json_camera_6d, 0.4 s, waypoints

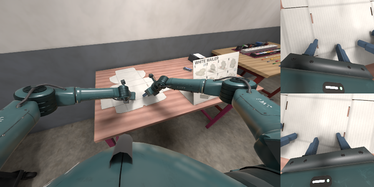R 53 -2 723, -37 30 88, 73 -48 48, 59. L -86 36 686, 1 20 98, 100 1 -1, 60. Base. Head -8 45. Camera 529, 0 -71 -71
{"right": {"position": [0.053, -0.002, 0.723], "rotation": [-0.569, -0.821, 0.041, 0.733, -0.484, 0.478], "gripper": 0.059}, "left": {"position": [-0.086, 0.036, 0.686], "rotation": [0.011, -0.980, 0.196, 1.000, 0.009, -0.012], "gripper": 0.060}, "base": [0.000, 0.000, 0.000], "head": [-0.140, 0.787]}

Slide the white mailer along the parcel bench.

{"right": {"position": [0.043, 0.048, 0.680], "rotation": [-0.548, -0.827, 0.124, 0.777, -0.449, 0.442], "gripper": 0.060}, "left": {"position": [-0.099, 0.079, 0.650], "rotation": [0.070, -0.962, 0.262, 0.997, 0.057, -0.059], "gripper": 0.060}, "base": [0.000, 0.000, 0.000], "head": [-0.139, 0.786]}
